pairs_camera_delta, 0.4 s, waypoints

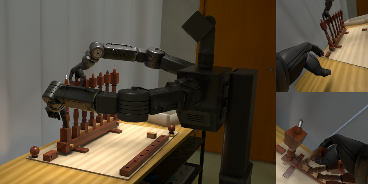R -306 -38 1827, -7 99 11, -92 -11 37, 29, tips 13 16 105, 21 58 106, 6 58 105, -9 36 47, -18 35 43. L -283 110 1395, 13 84 52, 45 42 -79, 54, tips 13 -6 105, 20 -72 106, 5 -72 105, -8 -34 55, -18 -33 50. Base. Camera 658, 4 -98 -19

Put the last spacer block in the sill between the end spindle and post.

R: position x=+9 y=-55 z=-14 rotation rx=+3.4 ry=-1.4 rz=+8.1 grip=+22 thumb thumb_x=+0 thumb_y=-12 thumb_z=+0 index index_x=+0 index_y=+15 index_z=+0 middle middle_x=+0 middle_y=+15 middle_z=+0 ring ring_x=+0 ring_y=-2 ring_z=+5 little little_x=+0 little_y=-1 little_z=+3 | L: position x=+0 y=+0 z=+0 rotation rx=+0.0 ry=+0.0 rz=+0.0 grip=+1 thumb thumb_x=+0 thumb_y=+0 thumb_z=+0 index index_x=+0 index_y=+0 index_z=+0 middle middle_x=+0 middle_y=+0 middle_z=+0 ring ring_x=+0 ring_y=+0 ring_z=+0 little little_x=+0 little_y=+0 little_z=+0 | base forward=+0 left=+0 turn_left=+0.0
